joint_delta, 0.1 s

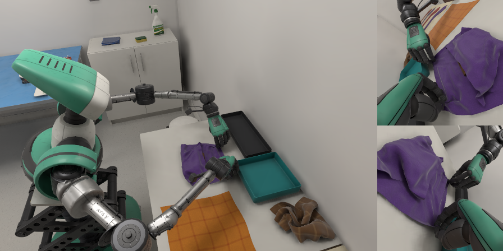R joints 94 58 -72 93 96 -52 -57, 664 -203 17, 42 -6 -91, 20 98 3, 0, tips 16 44 121, 21 56 125, 4 56 124, -13 54 122, -27 57 109. L joints 101 17 -72 60 100 -67 -58, 682 -16 24, 17 -3 -98, 1 100 -3, 0, tips 15 -49 120, 22 -57 126, 4 -52 123, -13 -51 122, -27 -52 110. Torso joints 87. Base. Camera 391 -791 802, 15 77 -63, 97 -24 -5

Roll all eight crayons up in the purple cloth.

Rt501506499i500494498m500497499r500498500l500497500 Lt503485492i498516494m500503498r500500500l500500500
